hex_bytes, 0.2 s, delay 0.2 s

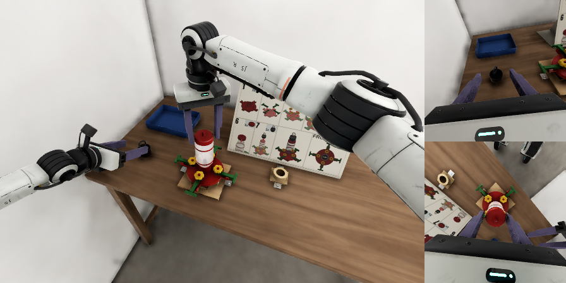R -24 383 418, 0 100 0, -96 0 -29, 66. L -282 494 484, 29 55 78, 94 0 -35, 83. Base. Head -4 44. Camera 1339, 0 69 72, 100 0 0

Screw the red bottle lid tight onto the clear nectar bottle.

8008008008008008009988008008008008008005A6800800800800800
